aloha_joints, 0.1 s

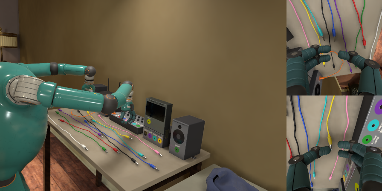R joints 77 37 -51 69 68 -98 32, 580 -173 85, 7 -4 -100, 98 17 6, 14, tips 0 -16 129, 12 15 131, -12 15 131. L joints 87 50 -67 97 87 -102 49, 469 163 139, 0 16 -99, -97 26 4, 15, tips 0 16 129, 12 -15 131, -12 -15 131. Torso joints 485. Base. Camera -195 -1177 554, 65 73 -22, 76 -64 9
[1.527, 0.869, -1.164, 1.686, 1.517, -1.776, 0.862, 0.12, 0.000, 0.016, 0.129, 0.012, -0.015, 0.131, -0.012, -0.015, 0.131, 1.345, 0.654, -0.892, 1.198, 1.195, -1.707, 0.552, 0.11, 0.000, -0.016, 0.129, 0.012, 0.015, 0.131, -0.012, 0.015, 0.131, 0.485, 0.000, 0.000, 0.000]

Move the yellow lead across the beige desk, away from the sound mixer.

[1.564, 0.825, -1.208, 1.702, 1.546, -1.737, 1.023, 0.12, 0.000, 0.016, 0.130, 0.012, -0.016, 0.130, -0.012, -0.015, 0.131, 1.323, 0.649, -0.944, 1.141, 1.165, -1.694, 0.461, 0.11, 0.000, -0.016, 0.129, 0.012, 0.015, 0.131, -0.012, 0.016, 0.130, 0.485, 0.000, 0.000, 0.000]
